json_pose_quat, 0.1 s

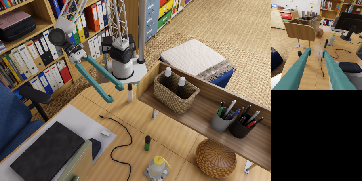R 639 -103 194, 54 61 -59, 75 -66 1, 75. Camera 1332 -113 1022, -64 12 -76, 18 98 0
{"arm": {"position": [0.639, -0.103, 0.194], "rotation": [0.183, -0.809, -0.372, -0.416], "gripper": 0.075}}

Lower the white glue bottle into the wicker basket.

{"arm": {"position": [0.590, -0.098, 0.205], "rotation": [0.198, -0.802, -0.391, -0.405]}}
